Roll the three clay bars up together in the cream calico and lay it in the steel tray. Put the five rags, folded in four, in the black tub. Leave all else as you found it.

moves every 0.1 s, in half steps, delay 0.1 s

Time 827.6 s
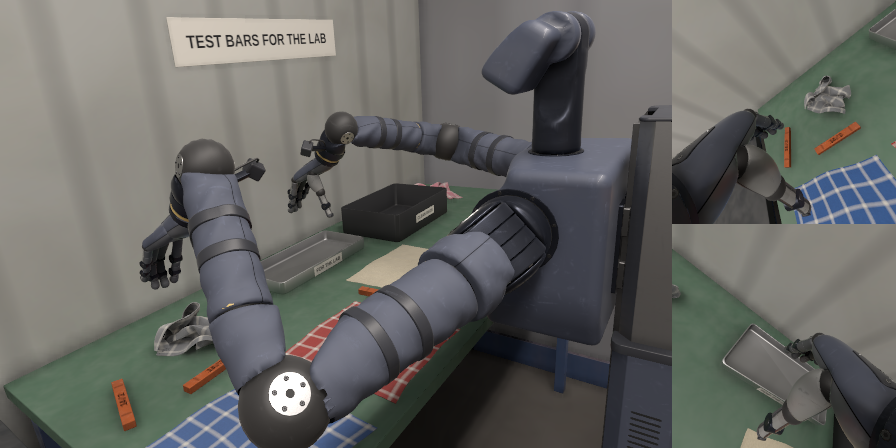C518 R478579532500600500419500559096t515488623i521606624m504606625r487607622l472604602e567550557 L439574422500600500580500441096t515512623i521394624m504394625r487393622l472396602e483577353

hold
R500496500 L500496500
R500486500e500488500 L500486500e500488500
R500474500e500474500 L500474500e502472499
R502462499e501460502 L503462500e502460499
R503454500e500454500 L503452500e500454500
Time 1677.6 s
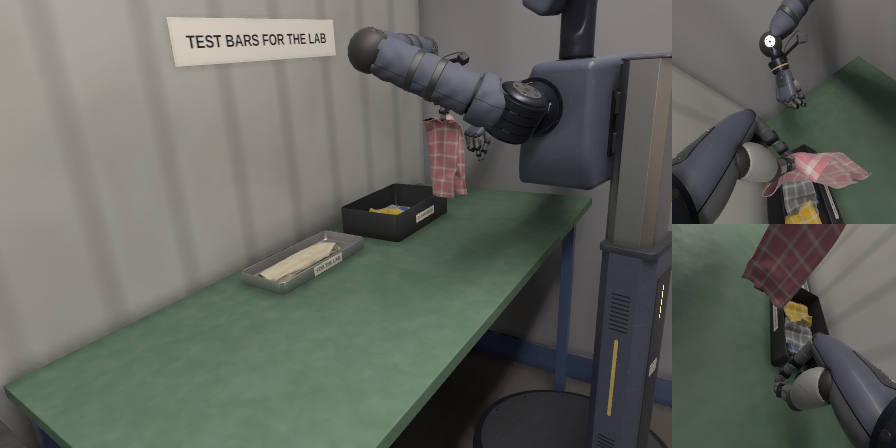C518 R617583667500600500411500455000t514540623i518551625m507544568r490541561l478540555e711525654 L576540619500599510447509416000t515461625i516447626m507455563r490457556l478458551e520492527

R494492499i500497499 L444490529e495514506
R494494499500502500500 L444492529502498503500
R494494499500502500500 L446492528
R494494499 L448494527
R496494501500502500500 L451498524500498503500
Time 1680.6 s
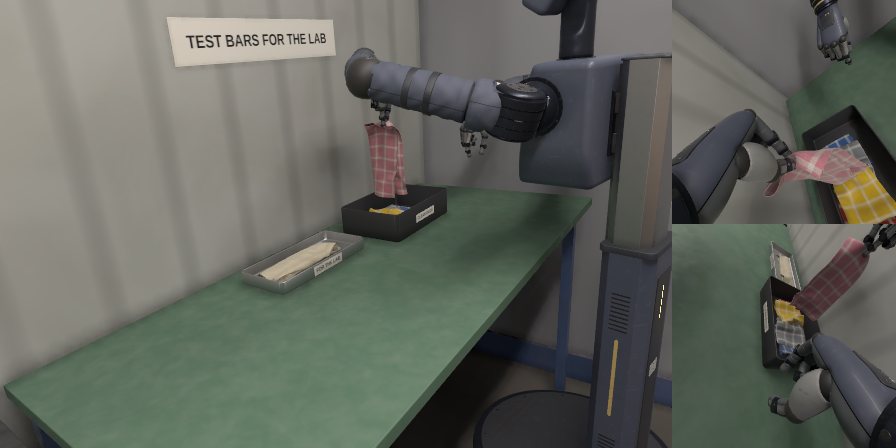C518 R613579667500600500409500459021t515522624i515572626m507544574r490540566l478540559e708523655 L535543641495599512450508414000t515461625i516447626m507455563r490457556l478458551e518506537

hold
hold
hold
hold
hold
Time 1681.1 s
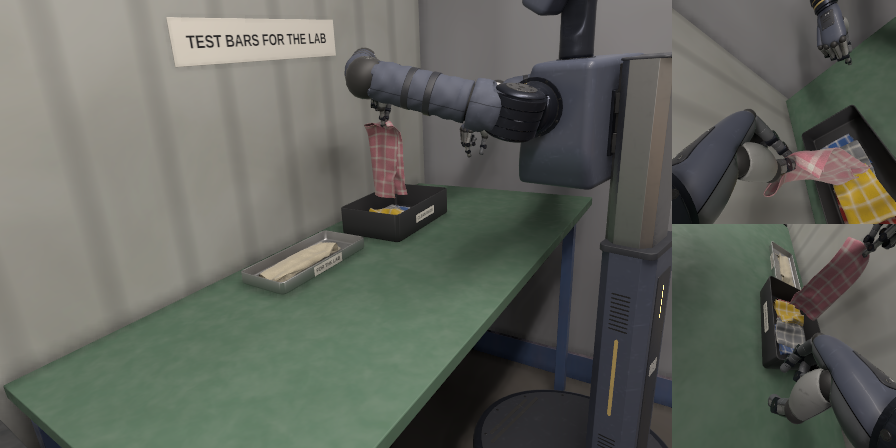C518 R613579667500600500409500459021t515522624i515572626m507544574r490540566l478540559e708523655 L535543641495599512450508414000t515461625i516447626m507455563r490457556l478458551e518506537

hold
hold
hold
hold
hold
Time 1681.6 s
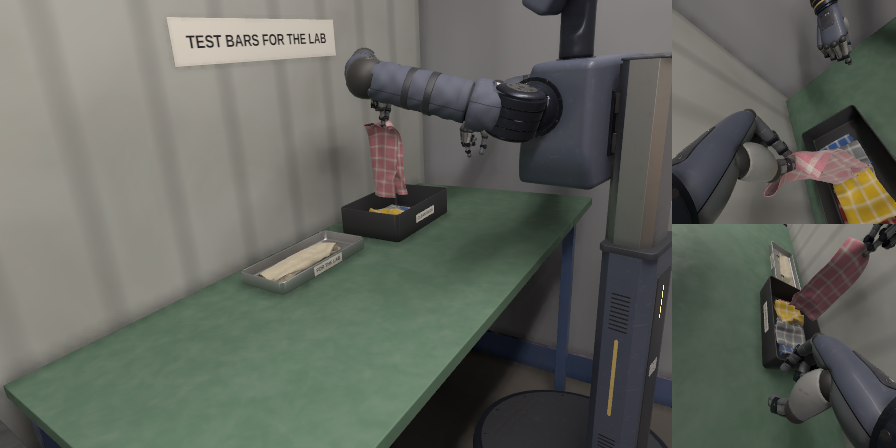C518 R613579667500600500409500459021t515522624i515572626m507544574r490540566l478540559e708523655 L535543641495599512450508414000t515461625i516447626m507455563r490457556l478458551e518506537

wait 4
L495506494500498500500
L490516487500496500500t501486495
L485522484502496499500
L484524482500496500500t501487496e490504477
L486524485500494500500i502514495e494498482
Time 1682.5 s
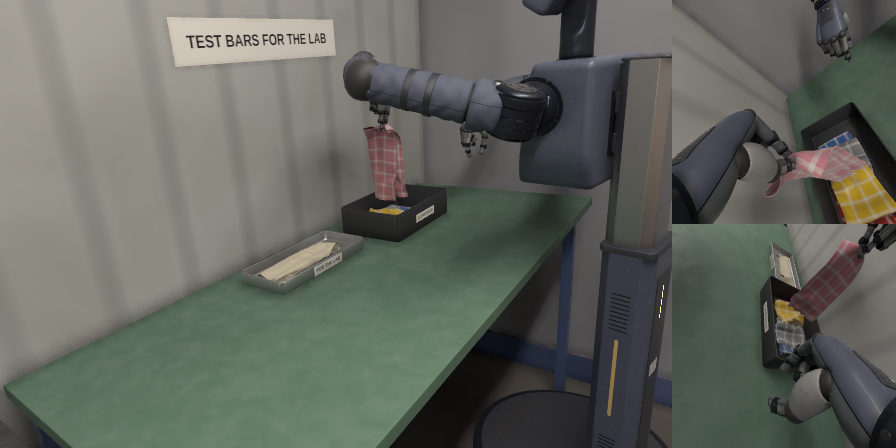C518 R613580667500600500409500459021t515522624i515572626m507544574r490540566l478540559e708523655 L533546639495599513452509413000t515461625i516447626m507455563r490457556l478458551e516507534

L492524489
L496522495500496500500
L500522500
L501520502500498500500
L503520500
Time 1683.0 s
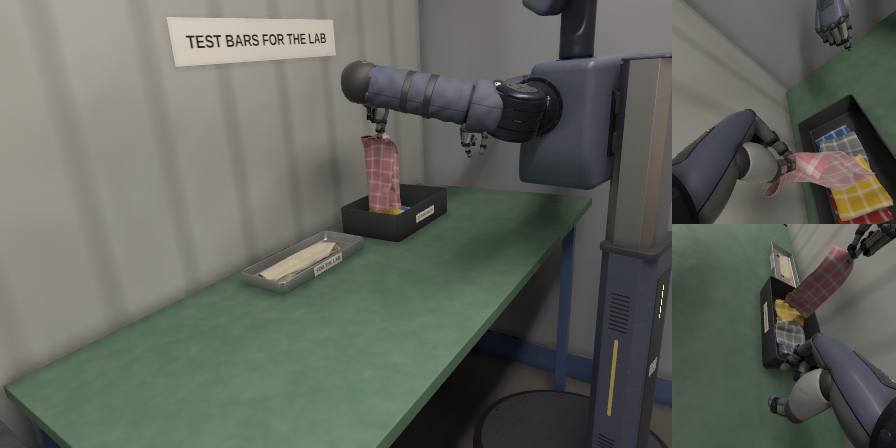C518 R613579667500600500409500459021t515522624i515572626m507544574r490540566l478540559e708523655 L531552636495599512455509411000t515462626i516447626m507455563r490457556l478458551e515508531

L504518502500498500500
L506518505
L508516511
L512514516
L517512522
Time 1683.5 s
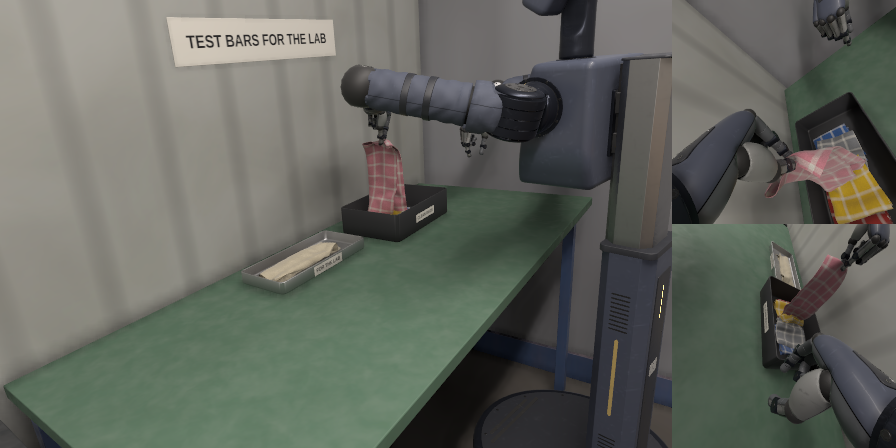C518 R613579667500600500409500459021t515522624i515572626m507544574r490540566l478540559e708523655 L532558638494599512456509411000t515462626i516447626m507455563r490457556l478458551e515510532

L523510528
L524510529
L523510530
L522510529e516496531
L522510529
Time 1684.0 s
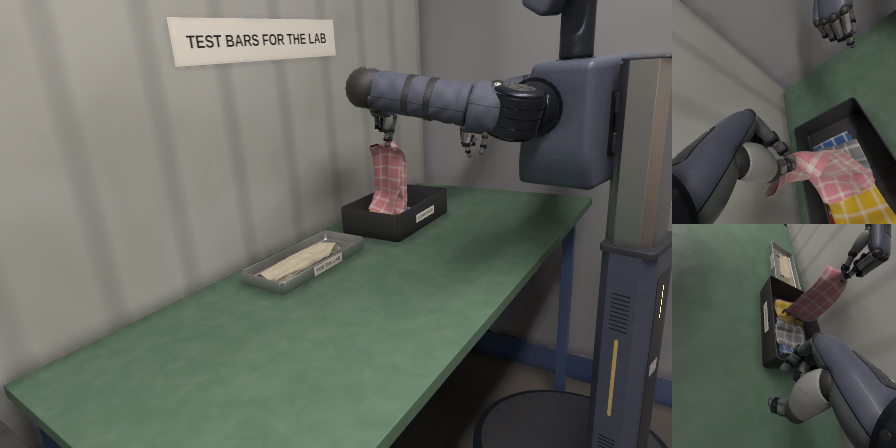C518 R613579667500600500409500459021t515522624i515572626m507544574r490540566l478540559e708523655 L538561645494599512456508411000t515462626i516447626m507455563r490457556l478458551e518512540

L520508527501502502500
L520510527
L520508527500502500500
L520510527500502500500
L520512527502504499500
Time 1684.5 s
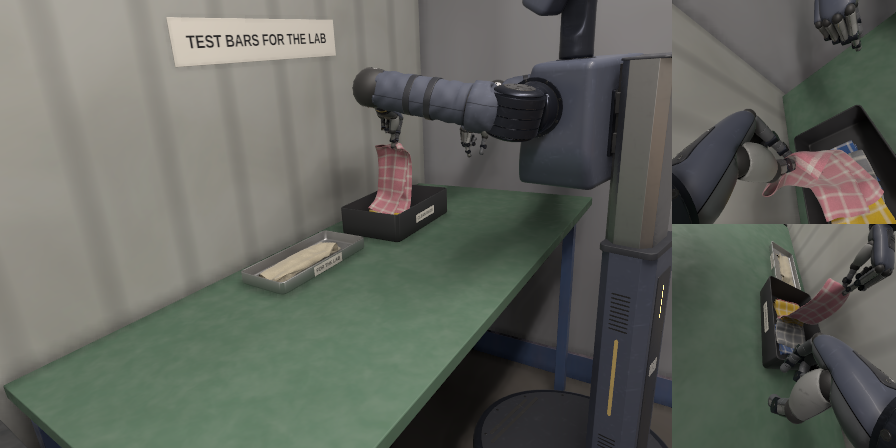C518 R613579667500600500409500459021t515522624i515572626m507544574r490540566l478540559e708523655 L543563653494599512455508411000t515462626i516447626m507455563r490457556l478458551e522512548

L522512526
L522514526500502500500
L520516527500504500500
L520518527e521510532
L519522526501504502500
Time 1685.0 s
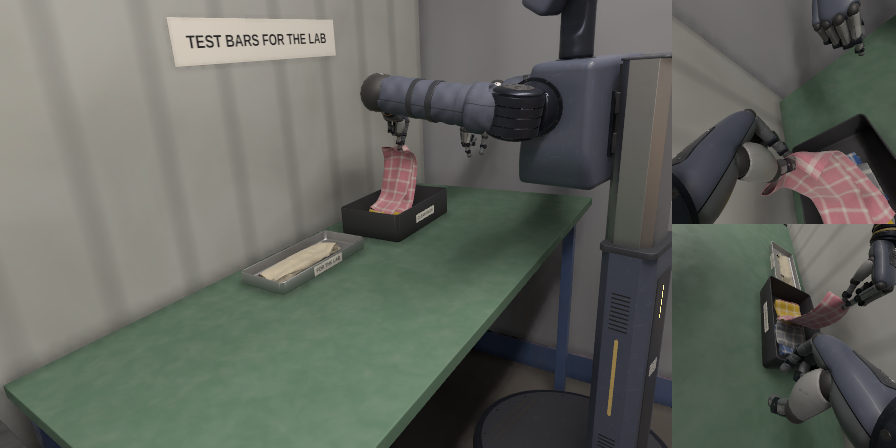C518 R613579667500600500409500459021t515522624i515572626m507544574r490540566l478540559e708523655 L549567660495599512452509413000t515462626i516447626m507455563r490457556l478458551e527516556

L519524526501504502500
L519526526500504500500
L517526522
L516528521500502500500
L514528519502504499500
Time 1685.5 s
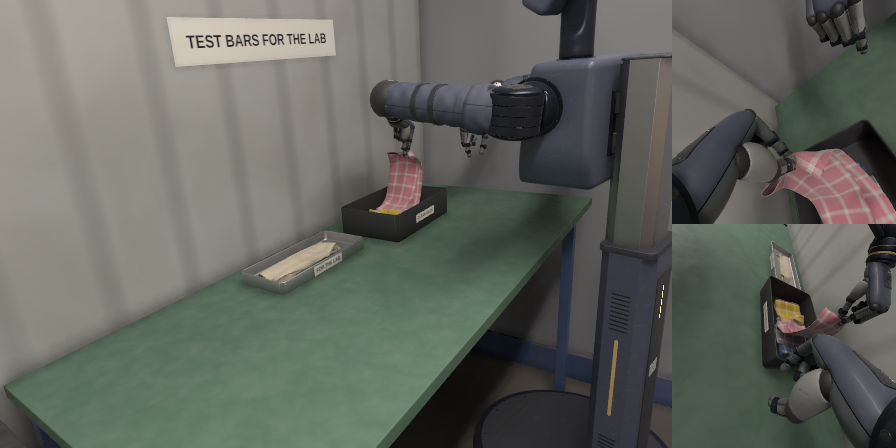C518 R613580667500600500409500459021t515522624i515572626m507544574r490540566l478540559e708523655 L554574667495599512449508414000t515462626i516447626m507455563r490457556l478458551e532521563

L515530516
L512534516503502500500
L512536516
L511534514502502499500
L511532514502504499500
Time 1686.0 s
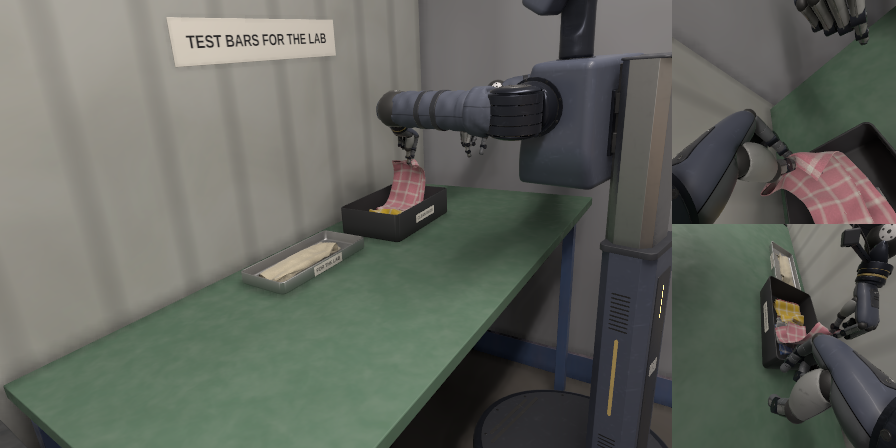C518 R613579667500600500409500459021t515522624i515572626m507544574r490540566l478540559e708523655 L558583672496599514447509416000t515462626i516447626m507455563r490457556l478458551e537528568

L507528510
L506520508e513506510
hold
hold
hold
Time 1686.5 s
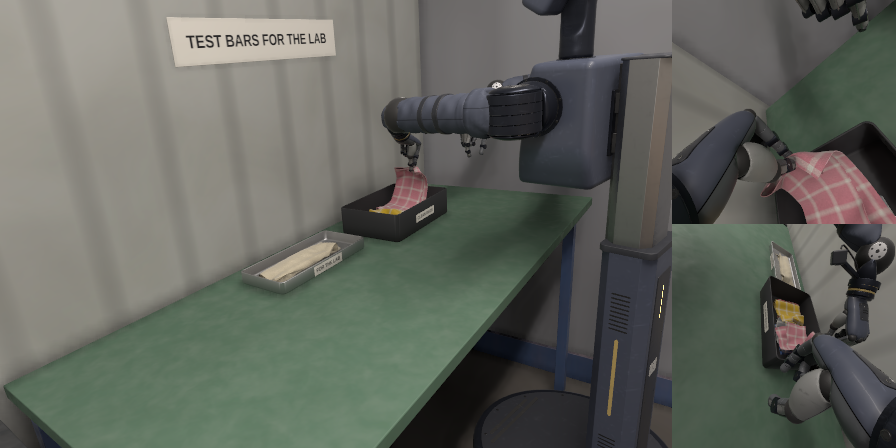C518 R613580667500600500409500459021t515522624i515572626m507544574r490540566l478540559e708523655 L560589675497599514446510417000t515462626i516447626m507455563r490457556l478458551e541532571

hold
hold
L500500500
hold
hold
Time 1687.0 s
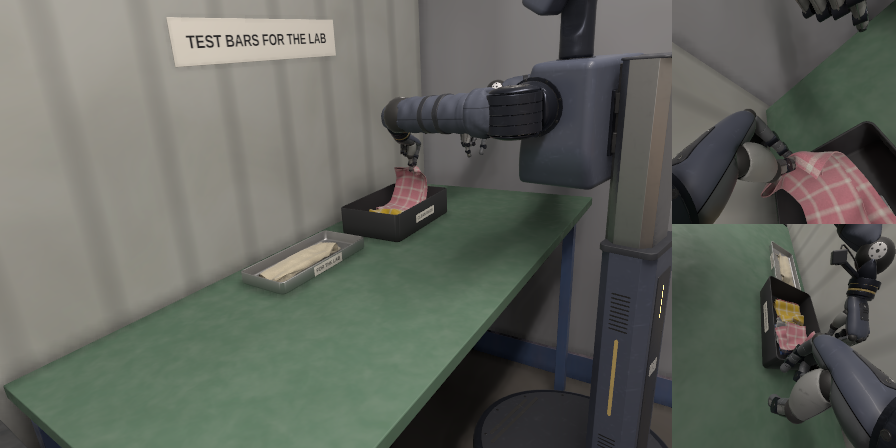C518 R613580667500600500409500459021t515522624i515572626m507544574r490540566l478540559e708523655 L560589675497599514446510417000t515462626i516447626m507455563r490457556l478458551e541532571

hold
R491508482502508506500
R482514463504514512500 L501502502498502501500
R477518450506518515500 Le506512505
R474522442509522518500 L504500502497500500500
R473522440510522520500
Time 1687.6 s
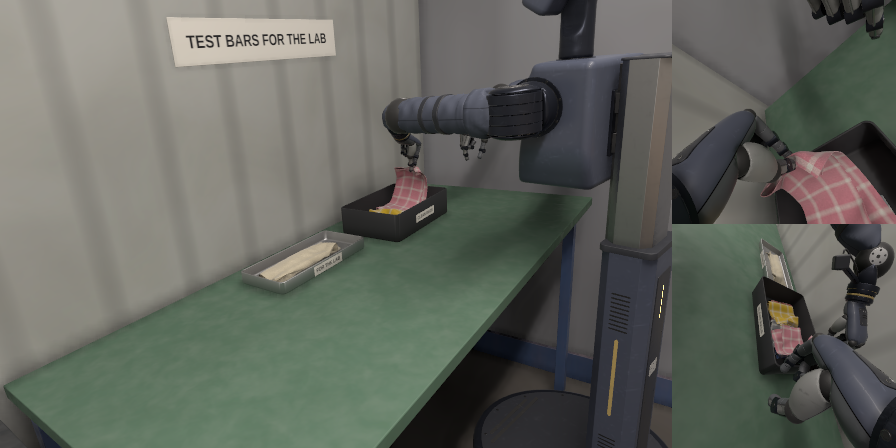C518 R610582661493600503406495468021t515522624i515572626m507544574r490540566l478540559e712525653 L560589675496599514445509417000t515462626i516447626m507455563r490457556l478458551e542533572

R471520442510522517500e506498498 L501500502497500500500
R472520446509522516500 L500500503
R472518449511520514500 L502502503498500501500
R470516453511522512500e477534512 L501502502498500501500e506500501
R462514459511524512500 L501500502497500500500e510504510
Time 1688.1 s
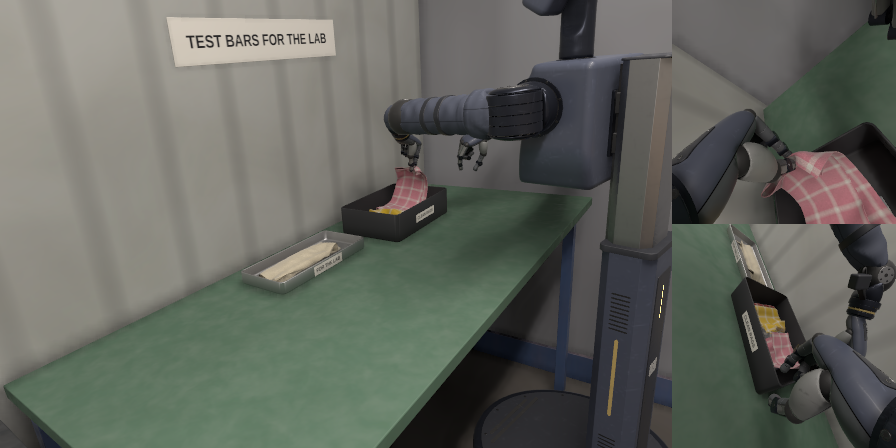C518 R602588646480597516403482486021t515522624i515572626m507544574r490540566l478540559e712526653 L561590675497599511445508417000t515462626i516447626m507455563r490457556l478458551e544534573

R454514465514526512500 L500500503497500500500
R443512470514528512500 L500502503497500500500
R435510476513530510500 L500502503
R430508483514528509500 L500500503
R433510490515524506500 L501500502
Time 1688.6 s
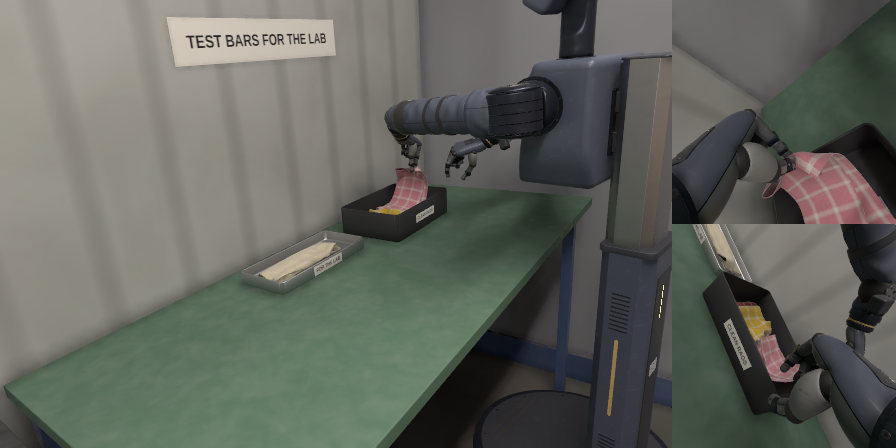C518 R588591638477592531404473507021t515522624i515572626m507544574r490540566l478540559e693538660 L561590676497600509445506417000t515462626i516447626m507455563r490457556l478458551e547535575

R440510497511520504500 L500500500497500500500
R450510503508518501500t500493501i500507500e420514500
R456510508504514499500t500485501i500516500e435510496
R458508514503510498500t500483500i500517500e449506496
R459508516503510498500
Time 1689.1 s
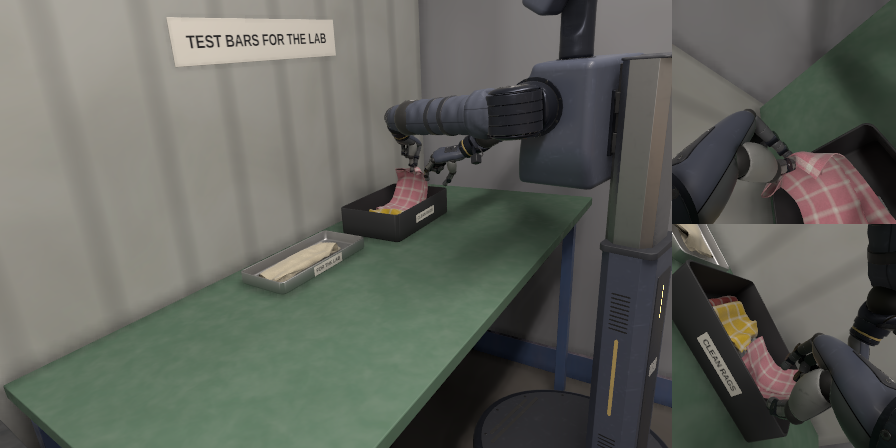C518 R573594638481588543407469522032t515515625i515579626m507544574r490540566l478540559e669546660 L561590676497600508445505417000t515462626i516447626m507455563r490457556l478458551e548535575

R459506516503510498500
R459508516502508496500
R463508518501506494500
R466508518499506496500
R468508517499506496500
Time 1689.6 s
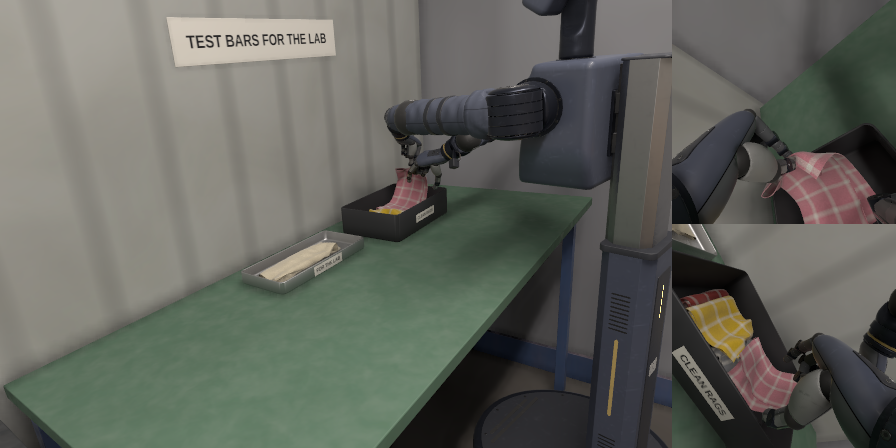C518 R562596643488588546408472529049t515503624i515590626m507544574r490540566l478540559e657547658 L561590676497600508445505417000t515462626i516447626m507455563r490457556l478458551e548535575

R472510516499504496500
R476512515499502496500e479494496
R480516513499500496500
R483518510496498495500
R486524511495500494500
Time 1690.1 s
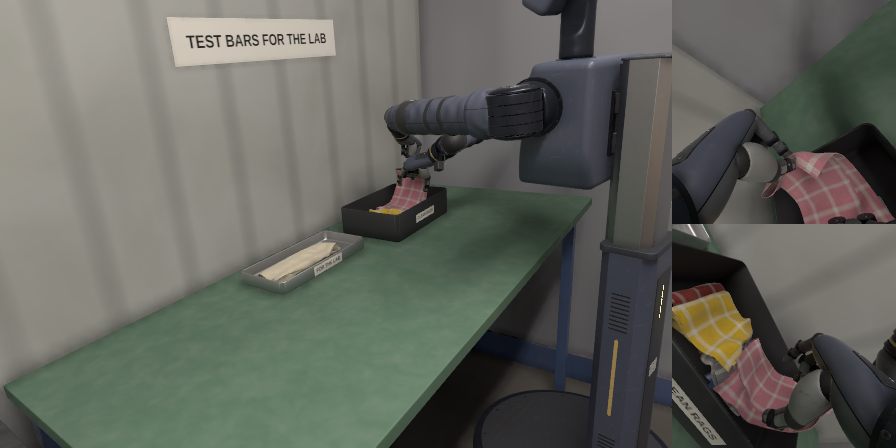C518 R555599647493589545408477532049t515503624i515590626m507544574r490540566l478540559e651547657 L561590676497600508445505417000t515462626i516447626m507455563r490457556l478458551e548535575

R484528512495500494500
R486532511494500492500
R488530511494498492500 L500500500
R489528508495498494500
R490526507496500495500
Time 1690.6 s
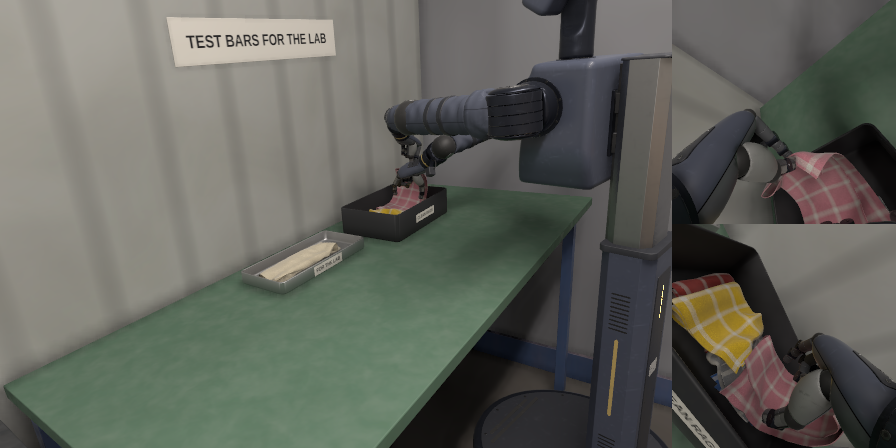C518 R551607650500591541407485533049t515503624i515590626m507544574r490540566l478540559e647549655 L561590676497600508445505417000t515462626i516447626m507455563r490457556l478458551e548535575

R492520506496500495500
R495514504
R498506501
hold
hold
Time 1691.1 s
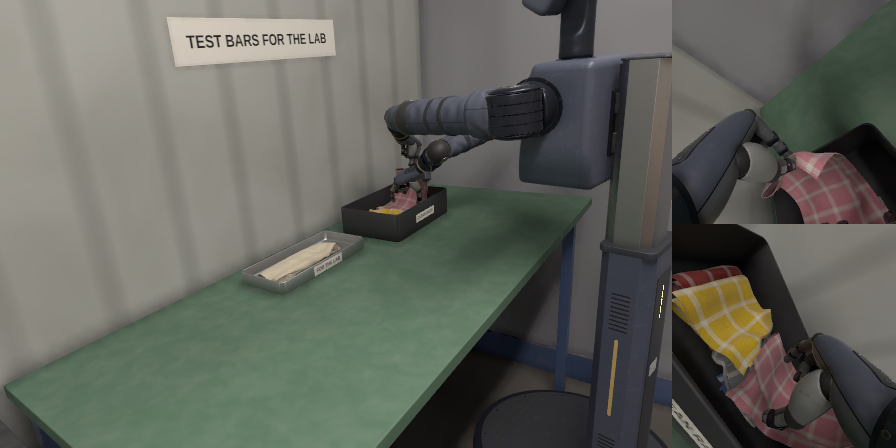C518 R550612651503592538406489533049t515503624i515590626m507544574r490540566l478540559e645551654 L561590676497600508445505417000t515462626i516447626m507455563r490457556l478458551e548535576

R500500500
R500502500
R498510501500500497500
R497518502499500496500
R497524502498500494500e489498496
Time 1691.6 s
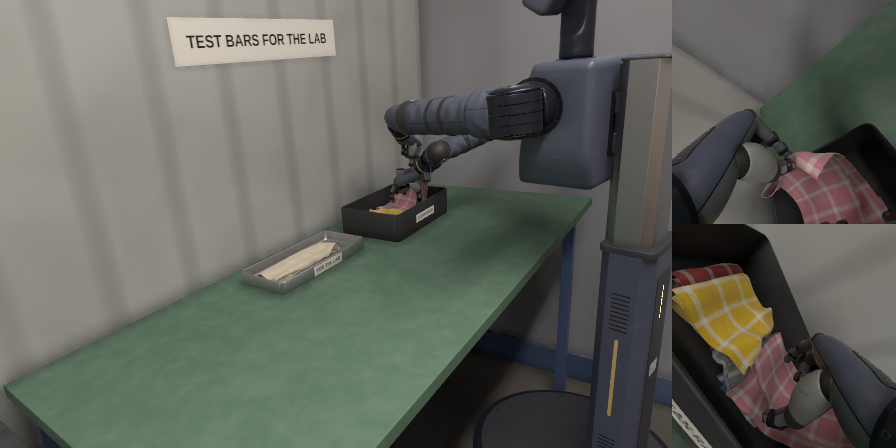C518 R550614652504592538406490533049t515503624i515590626m507544574r490540566l478540559e645551653 L561590676497600508445505417000t515462626i516447626m507455563r490457556l478458551e548535576

R498524504498500494500e488502494
R497522502499500496500e490508493
R497522502498500497500e494508495
R497516502
R500510503500500497500
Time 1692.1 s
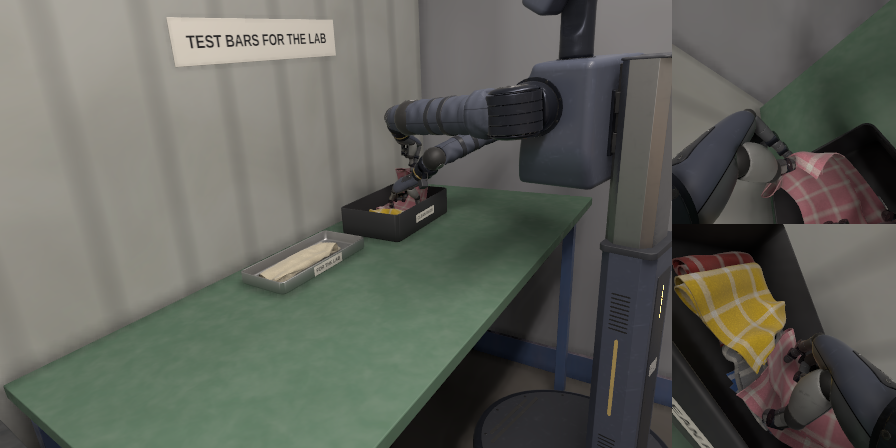C518 R549620652508593537406495533049t515503624i515590626m507544574r490540566l478540559e642553652 L561590676497600508445505417000t515462626i516447626m507455563r490457556l478458551e548535575

R500506500
R500502500500500500500
R500500500
Rt500508500i500495500
Rt500513500i500489500
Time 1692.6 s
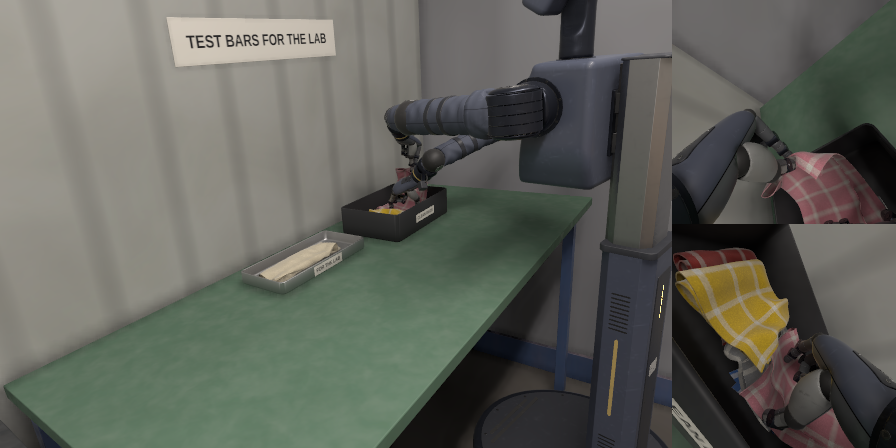C518 R549621653508593537406496533048t515504624i515590626m507544574r490540566l478540559e642553651 L561590676497600508445505417000t515462626i516447626m507455563r490457556l478458551e548535576

Rt500512500i500489500
R502500499t500501500i500500499
Rt500505500i500496500m500500499r500500499l501500499
Rt501509499i501492499m500500497r500500497l501500497
Rt500503500i500495500m499500500r500499500l500499501
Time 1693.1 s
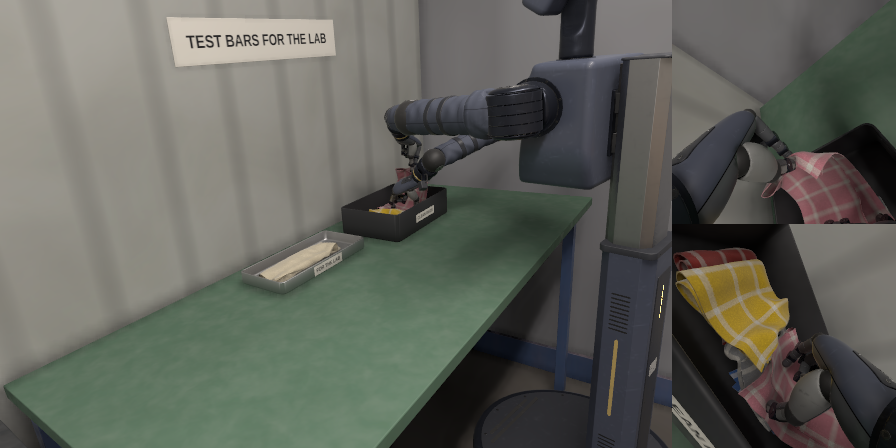C518 R549621653508593537406496533030t515516624i515579625m507544574r490540565l479540559e642553652 L561590676497600508445505417000t515462626i516447626m507455563r490457556l478458551e548535576

Rt500502500i500497500r500500501l500499501
Rt500497500i499501500m500500502l500500502
R502500499t500498500
R504500499
R504500499
R504500499
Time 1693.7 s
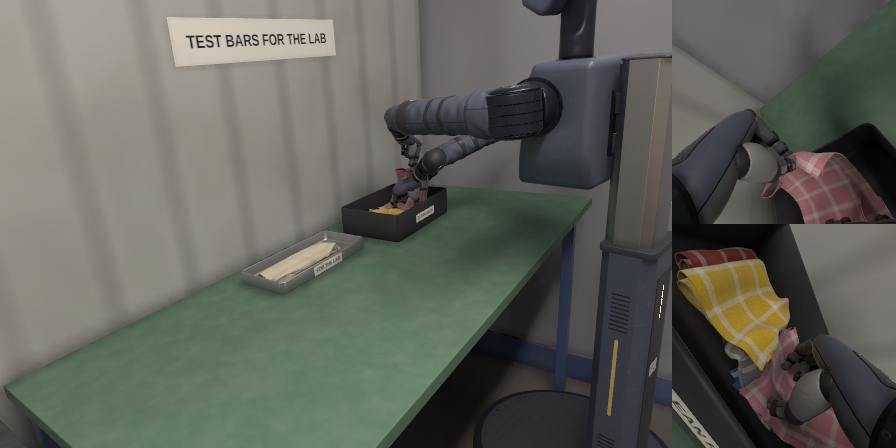C518 R550621652508593537406496533027t515518624i515576625m506544574r490540566l479539560e642553652 L561590676497600508445505417000t515462626i516447626m507455563r490457556l478458551e548535575

R506500498
R506500498
R506500498
R506500498
R505500496
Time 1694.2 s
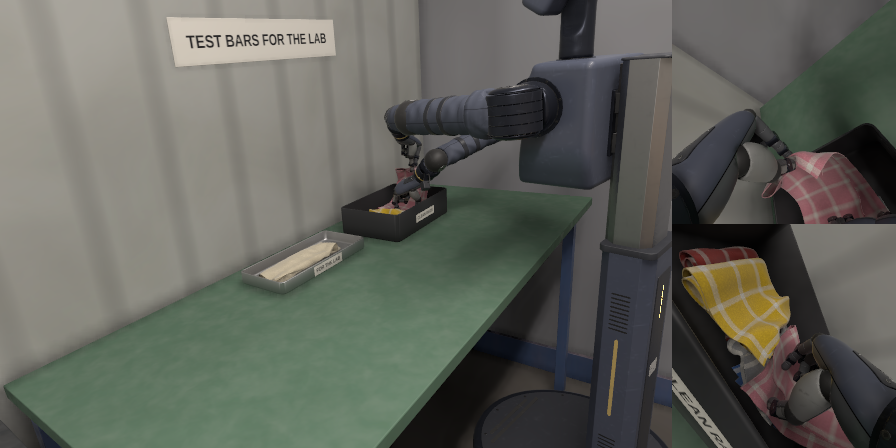C518 R551621652508593537406495533027t515518624i515576625m506544574r490540566l479539560e643553652 L561590676497600508445505417000t515462626i516447626m507455563r490457556l478458551e548535575

R503500498
R503500498
R503500498
R503500498
hold
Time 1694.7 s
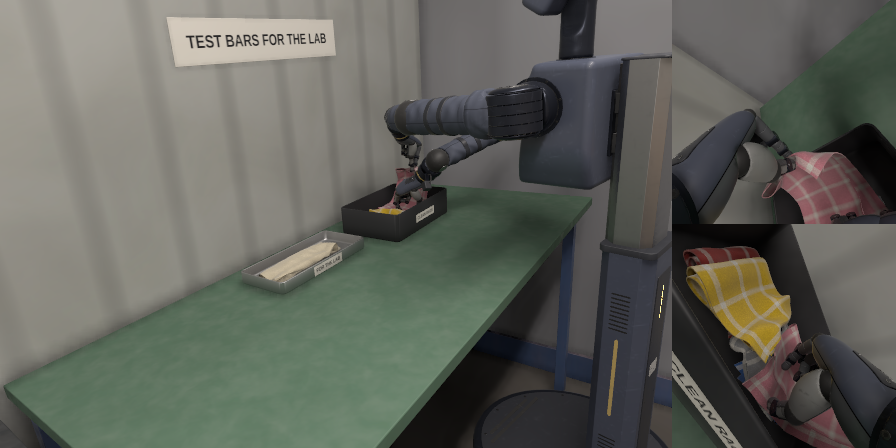C518 R552621652508593537406496533027t515518624i515576625m506544574r490540566l479539560e644553652 L561590676497600508445505417000t515462626i516447626m507455563r490457556l478458551e548535576

R502498499
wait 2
R500500500
hold
R500504500499500498500
R500506500499500496500
R499504498499500496500
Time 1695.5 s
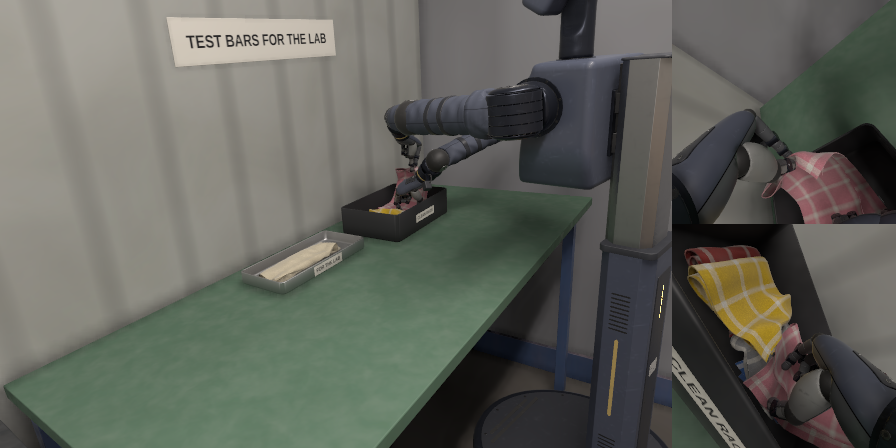C518 R552622651509593536406497533027t515518624i515576625m506544574r490540566l479539560e644553652 L561590676497600508445505417000t515462626i516447626m507455563r490457556l478458551e548535576

R499502498499500496500
R500502500
hold
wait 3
Rt500502500i500498500
R502500499t500511500i500490500
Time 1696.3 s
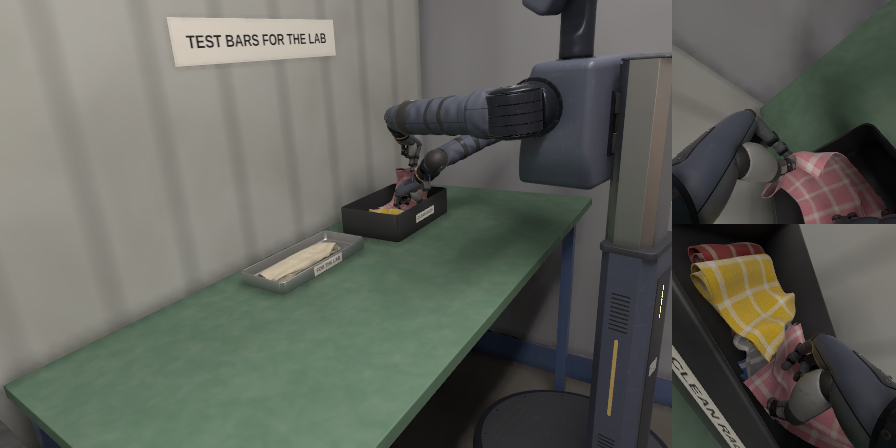C518 R552622651512593536406499533027t515518624i515576625m506544574r490540566l479539560e643553652 L561590676497600508445505417000t515462626i516447626m507455563r490457556l478458551e548535576

R504500499t500512500i500489500
R504500499t500501500i500499500
R504500499t501505499i501495499m500500498r500500499l500500498
R505500496t500508498i501492498m500500497r500500497l501500497
R505500496t501509498m500500497
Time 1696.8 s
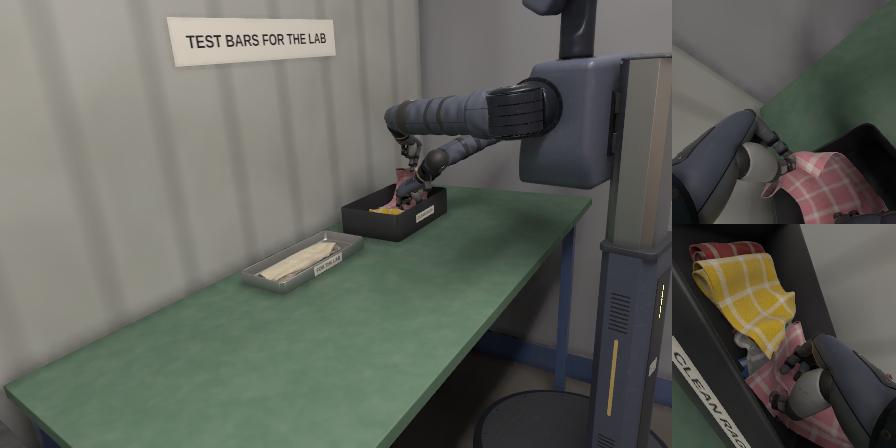C518 R553622651512593536406499533012t515528624i516566625m506544573r490540565l479539559e644553652 L561590676497600508445505417000t515462626i516447626m507455563r490457556l478458551e548535576

R505498496m500500497r500500497l501501497
R506498498i500497500m500500497r500500497
R504500499t500501500m500500497r500500497l500500498
R504500499t500501500m500500497r500500497l500500498
Rt500503500i500498499m500500497r500500497l500500498
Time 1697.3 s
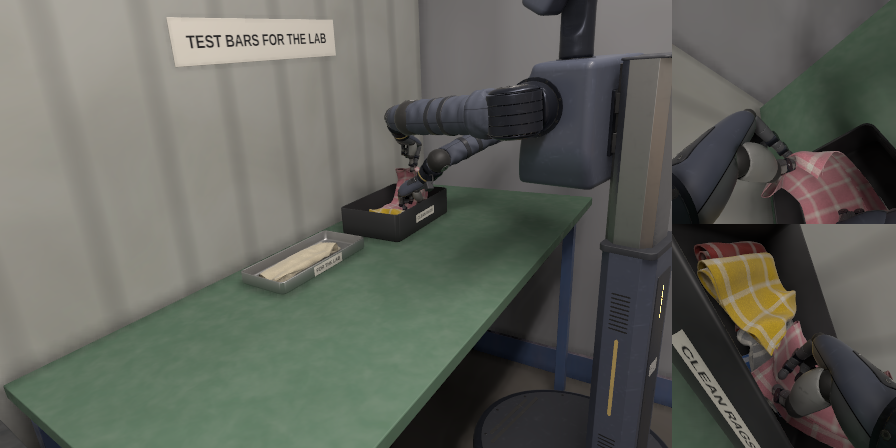C518 R554622651512593536406499533001t516535622i516558624m507544568r490540560l479540555e645554653 L561590676497600508445505417000t515462626i516447626m507455563r490457556l478458551e548535576

R503500498t499495502i499506502m500500506r500500505l500499505
Rt499494502i499506502
hold
Rr500500502
Rm499500501
hold
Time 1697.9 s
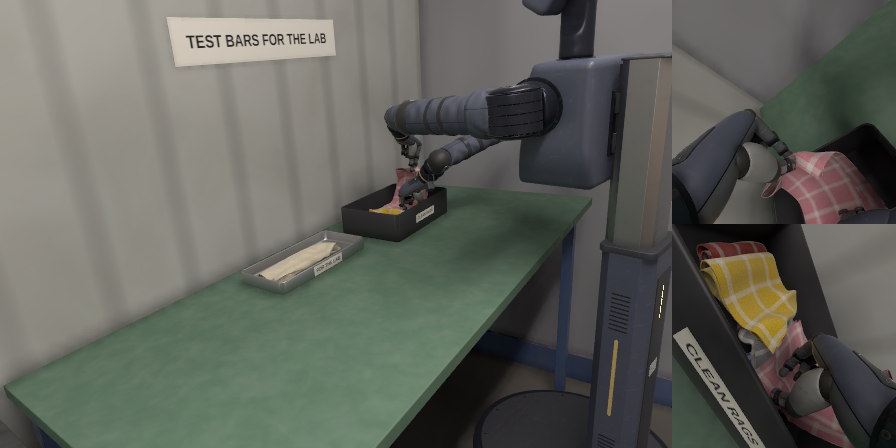C518 R555622650512593536406499533008t515530624i515563625m506544574r490540566l479539559e645554653 L561590676497600508445505417000t515462626i516447626m507455563r490457556l478458551e548535576

Rm500500501
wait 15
R500492500502500503500t500499500i500501500
R497484500505498506500
R496482501505498506500
R497486502505498506500t500495500i499504500
R496492501t500487500i499513500
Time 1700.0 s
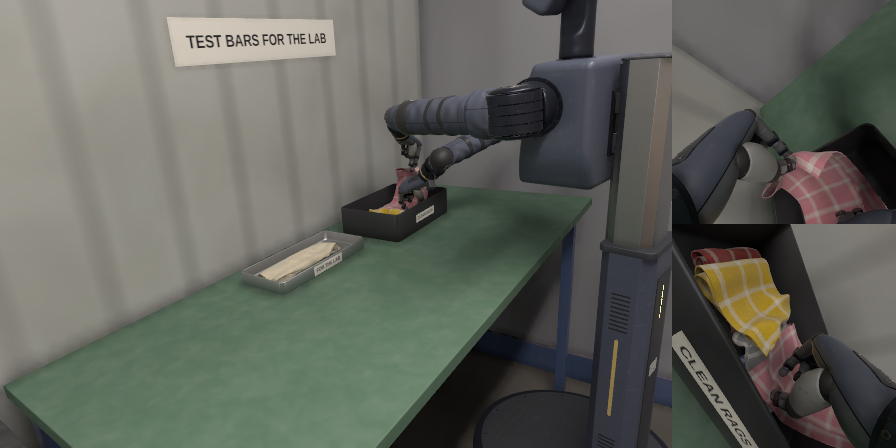C518 R554619651508592539405494532010t515529624i515564625m506544574r490540566l479539559e646553653 L561590676497600508445505417000t515462626i516447626m507455563r490457556l478458551e548535576

R496498501501498502500t500480500i500520500
R496498501501498502500t500483500i500517500
R496498501
R493500500501500502500
R493500500501500502500
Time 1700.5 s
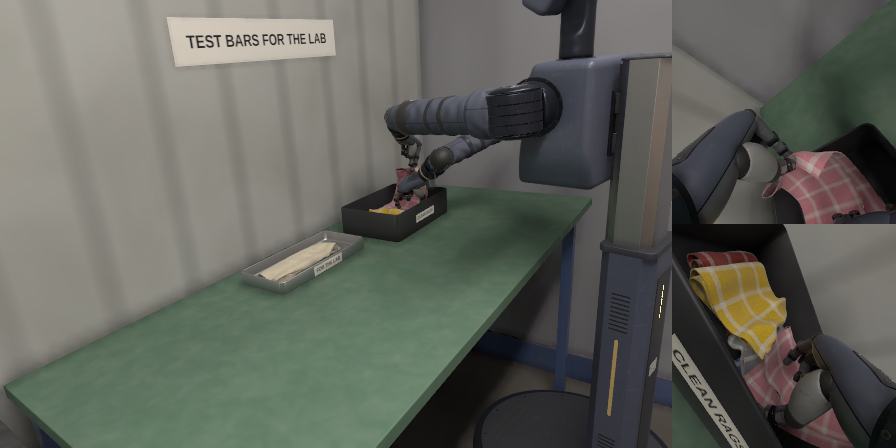C518 R553618651505591540405492531042t515508624i515586625m506544574r490540566l479539559e646553653 L561590676497600508445505417000t515462626i516447626m507455563r490457556l478458551e548535576

R493500500501500502500
R494498502501500502500
R496500501501498502500
R496500501
R496500501
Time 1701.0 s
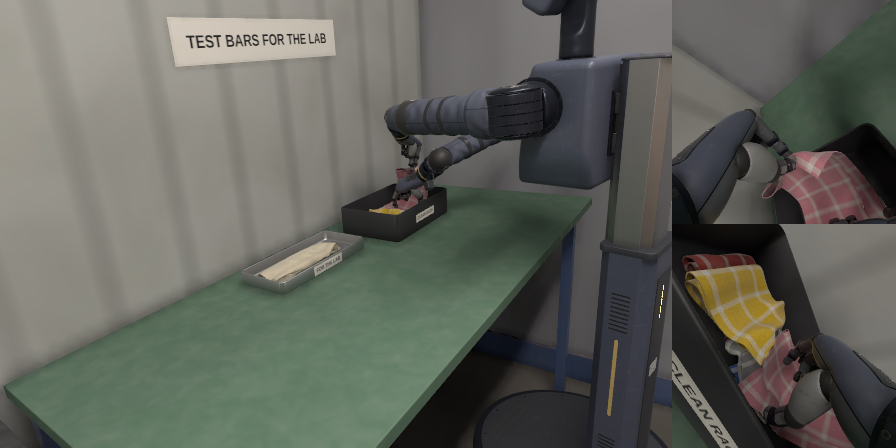C518 R551618651504591541405490530043t515507624i515586625m506544574r490540566l479539559e645554653 L561590676497600508445505417000t515462626i516447626m507455563r490457556l478458551e548535576

R496498501501500502500
R496498501
R496500498
R497500500
hold
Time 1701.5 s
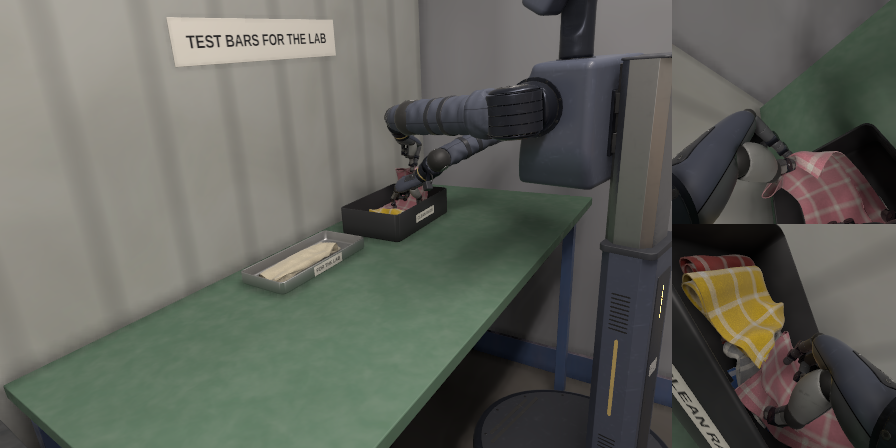C518 R550618652503591542405490530043t515507624i515586625m506544574r490540566l479539559e644554652 L561590676497600508445505417000t515462626i516447626m507455563r490457556l478458551e548535576

R500502500499500498500
R500506500
R497510500499500496500
R497512500498500491500
R500514500498500491500
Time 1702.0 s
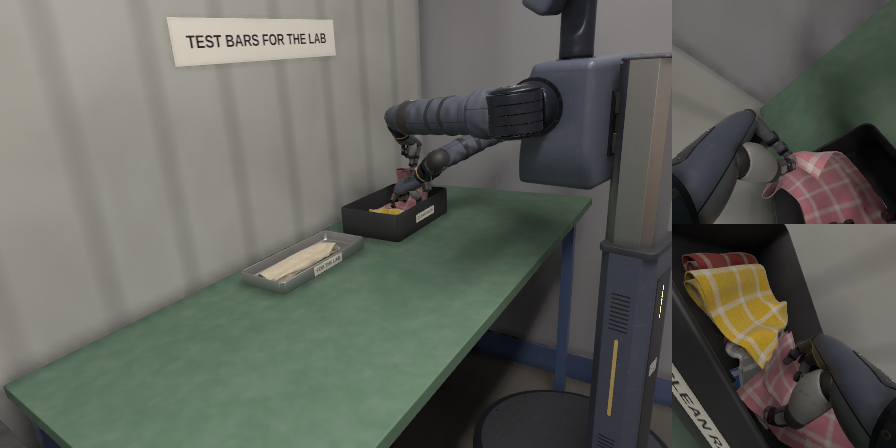C518 R550620652506591541405493530043t515507624i515586625m506544574r490540566l479539559e644554652 L561590676497600508445505417000t515462626i516447626m507455563r490457556l478458551e548535576

R500514500497500492500
R500514500498500494500
R500508500499500496500
R500506500
hold
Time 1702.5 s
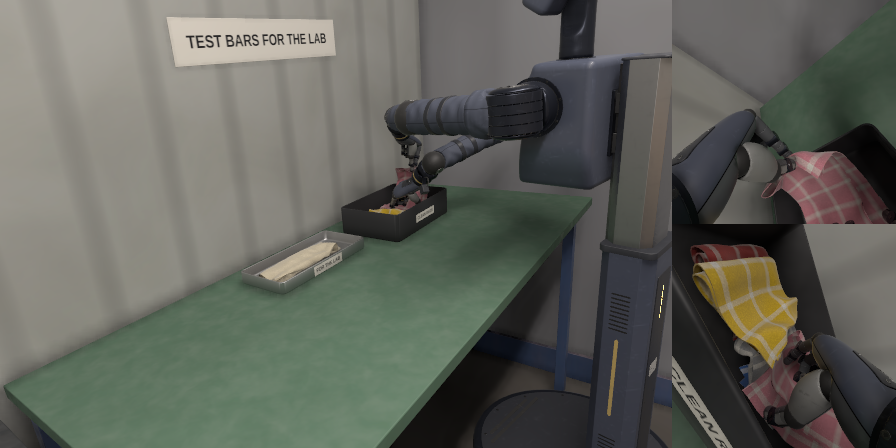C518 R550623652511591539405499530043t515507624i515586625m506544574r490540566l479539559e641555651 L561590676497600508445505417000t515462626i516447626m507455563r490457556l478458551e548535576

hold
R500502500499500498500i501500500
hold
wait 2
R503502500t500504500i500496500
Rt500512500i500488500
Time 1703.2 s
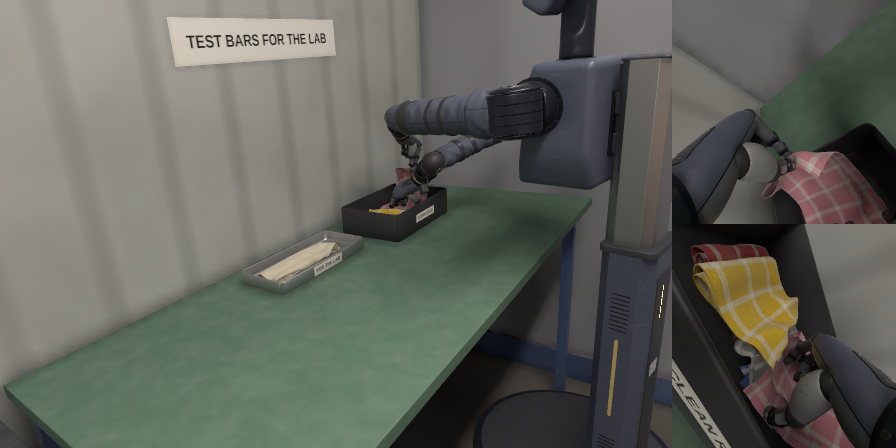C518 R549623652511591539405499530043t515507624i515586625m506544574r490540566l479539559e641555651 L561590676497600508445505417000t515462626i516447626m507455563r490457556l478458551e548535576

R504502499t500501500i500498500
R503500498500500497500t501505500i501495500m500500499
R504500499t501509499i502490499m500500497r500500497l500500498
Rt501512499i502487499l501500497
R504502499499500498500t500511499i501488499m500500497r500500497
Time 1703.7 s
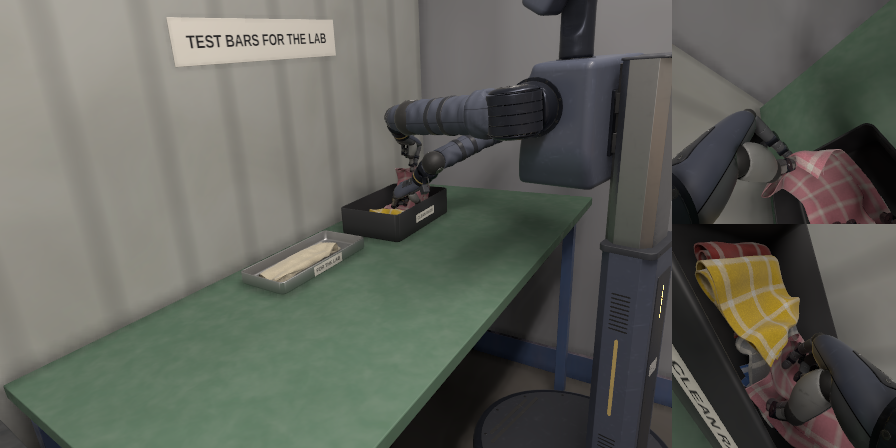C518 R550623652512591539405500530026t515519624i516575625m506544572r490540564l479539558e641554651 L561590676497600508445505417000t515462626i516447626m507455563r490457556l478458551e548535576

R505500496t500509499i500491499m500500497r500500497l501501497
R504500499499500498500m500500497e500492503
R504500499t500503500i500497500m500500497r500500497l500500498
R503500498499500498500m500500497r499501498l500501498
R503500498t500499501i500500501l500501499
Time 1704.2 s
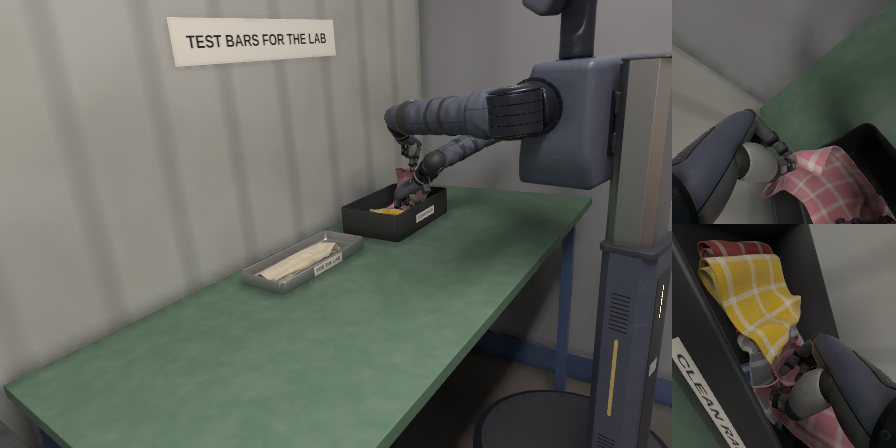C518 R552623651513591538405501530011t516529623i516566624m507544568r491540560l479540554e641553651 L561590676497600508445505417000t515462626i516447626m507455563r490457556l478458551e548535575

Rm499500500r499502500l500501501
R503500500m500500502r500501502l500500502
R504502499500500497500i500498500m500500503r500500503l500499502
Rm500500503l500499502
Rm500500503r500500502l501499502
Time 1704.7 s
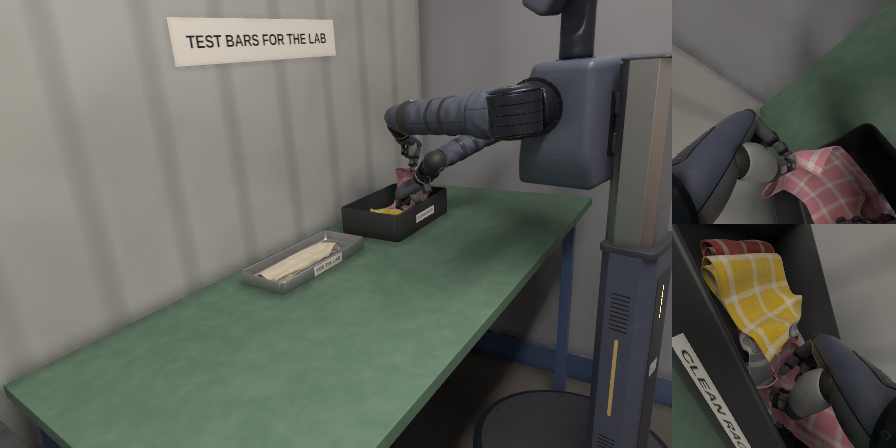C518 R552623651514591538405503530013t515528624i515567625m506544569r490541561l478540555e642553651 L561590676497600508445505417000t515462626i516447626m507455563r490457556l478458551e548535575

Rm500500503r500500502
Ri500499500l501500501
Rr500500501l500500501
Rm500500501r500500501
Rt500495501i500504500m500500501l500500501
R498500501t500486501i500513500m500500502r500500502l500500501
Rt500481500i500518500l500500501
R496500501i500518500l500500501
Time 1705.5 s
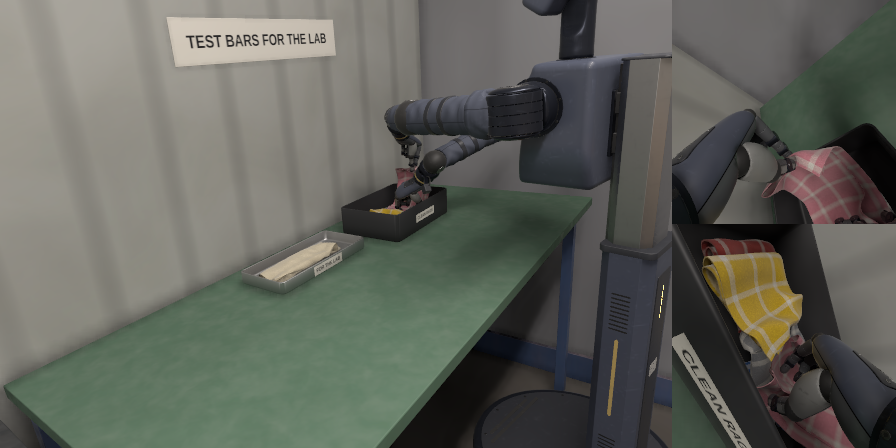C518 R552623651515591538405503530025t515519625i515573626m506543573r490541565l478539559e641553651 L561590676497600508445505417000t515462626i516447626m507455563r490457556l478458551e548535575

R496502501i500513499
R496502501500500503500i500509499
R496500501
R497500502
R494500502
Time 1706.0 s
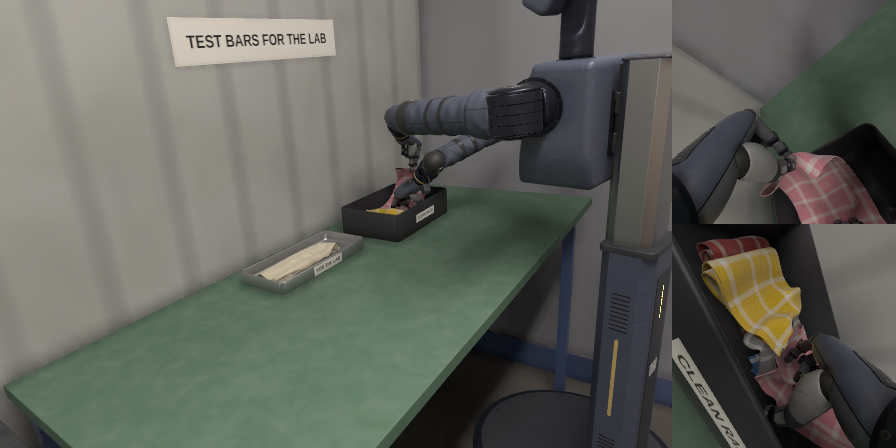C518 R551623651513591538405502530044t515508624i515590625m506543574r490541566l478539559e641554651 L561590676497600508445505417000t515462626i516447626m507455563r490457556l478458551e548535576

Ri501500500
R496500501
Ri501499501
R496500501i500498501
hold
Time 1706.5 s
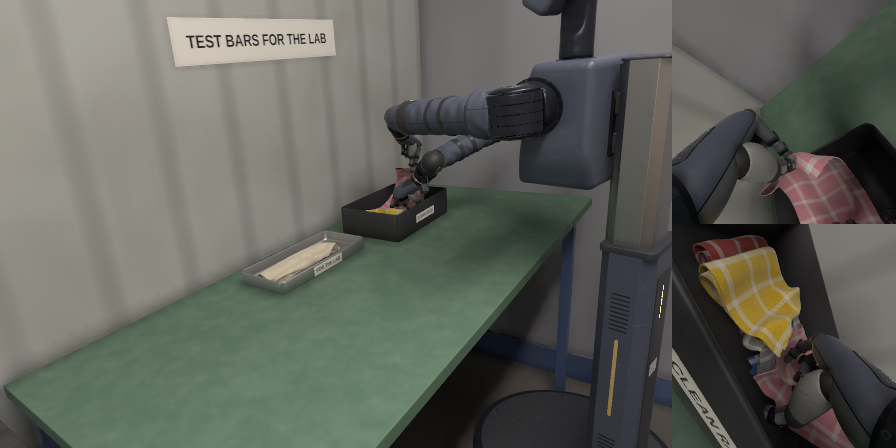C518 R550623651513591538405502530044t515507624i515589625m506543574r490541566l478539559e640554651 L561590676497600508445505417000t515462626i516447626m507455563r490457556l478458551e548535575

Ri500499500
R498502501501500502500
hold
hold
R500500500
